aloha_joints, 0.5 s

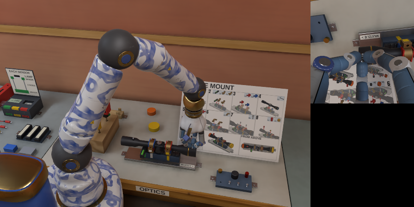R joints 68 23 20 115 -9 41 -95, 334 -320 157, 6 -2 -100, 61 79 3, 5, tips 0 -10 146, 9 5 146, -9 5 146. Torso joints 577. Base. Camera -491 -384 915, 80 19 -57, 22 -98 -3
[1.186, 0.397, 0.358, 2.001, -0.149, 0.718, -1.662, 0.03, 0.000, -0.010, 0.146, 0.009, 0.005, 0.146, -0.009, 0.005, 0.146, 0.577, 0.000, 0.000, 0.000]

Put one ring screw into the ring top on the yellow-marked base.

[1.040, 0.341, 0.415, 2.209, -0.158, 0.550, -1.548, 0.00, 0.000, -0.006, 0.143, 0.002, 0.001, 0.142, -0.002, 0.000, 0.142, 0.577, 0.000, 0.000, 0.000]
